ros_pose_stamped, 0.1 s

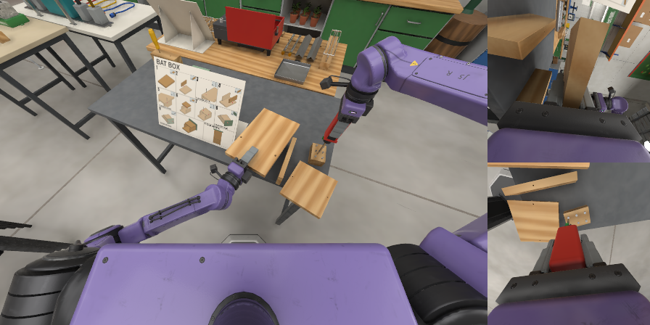R 484 -309 223, -2 -4 -100, 92 -39 -1, 46. L 449 -37 128, 82 -58 0, 1 1 100, 22. Base. Head 0 60. Camera 118 -1 636, 49 0 -87, 0 -100 0
right_pose: {position: {x: 0.4843, y: -0.3091, z: 0.2234}, orientation: {x: 0.834, y: 0.552, z: -0.020, w: 0.010}}
right_gripper: {position: 0.0460}
left_pose: {position: {x: 0.4487, y: -0.0373, z: 0.1279}, orientation: {x: 0.627, y: 0.329, z: 0.321, w: 0.630}}
left_gripper: {position: 0.0221}
base: {forward: 0.0000, left: 0.0000, turn_left: 0.000}
head: {pan: -0.001, tilt: 1.052}

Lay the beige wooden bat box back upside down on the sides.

right_pose: {position: {x: 0.4831, y: -0.3086, z: 0.2251}, orientation: {x: 0.834, y: 0.552, z: -0.019, w: 0.010}}
right_gripper: {position: 0.0359}
left_pose: {position: {x: 0.4658, y: -0.0611, z: 0.1116}, orientation: {x: 0.595, y: 0.375, z: 0.370, w: 0.606}}
left_gripper: {position: 0.0002}
